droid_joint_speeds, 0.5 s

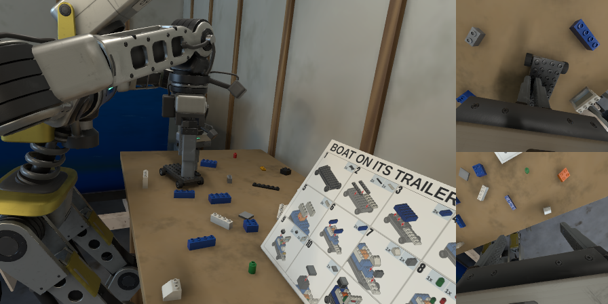R joints 153 82 -128 129 112 -104 48, 289 -323 239, 0 0 -100, -1 -100 0, 110. L joints 95 47 -108 123 85 -76 10, 352 162 57, 0 0 -100, -91 -42 0, 9. Torso joints 331. Base. Camera 243 -889 419, 21 94 -27, 98 -19 9

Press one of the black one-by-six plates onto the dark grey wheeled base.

[0.00, -0.01, 0.00, 0.00, 0.00, 0.01, 0.00, 0.00, -0.06, -0.01, -0.03, -0.02, -0.07, 0.04, 0.01, 1.00, 0.000, 0.000, 0.000, 0.000]
